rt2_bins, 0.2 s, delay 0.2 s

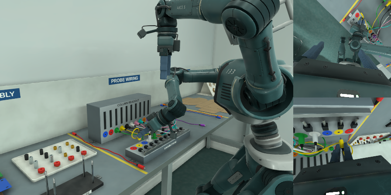R 475 88 92, 73 -14 -67, 19 98 2, 13. L 362 206 377, 0 0 -100, 0 -100 0, 110. Base. Camera 288 905 450, 19 -96 -22, -98 -20 1

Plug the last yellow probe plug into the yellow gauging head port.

0 128 128 118 128 128 128 255 128 128 128 128 128 128 0 128 128 128
